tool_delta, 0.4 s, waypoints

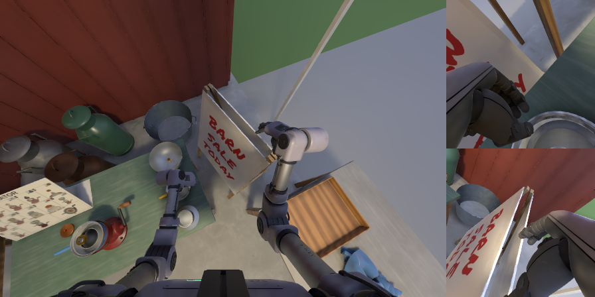R 189 592 264, 0 100 0, -50 0 87, 96, tips 15 -12 123, 26 105 124, 5 106 125, -16 106 122, -40 102 103. L -206 918 120, -20 98 -4, -96 -21 -17, 14, tips 15 -32 125, 22 -61 125, 5 -61 126, -11 -40 66, -27 -37 59. Base. Head 0 69. Camera 987, 0 93 36, 100 0 0

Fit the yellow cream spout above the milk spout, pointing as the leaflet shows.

R500500500t500500500i500500500m500500500r500500500l500500500 L502493543500499499501t500500500i500500500r500499500l499500500 B500500500 E499500
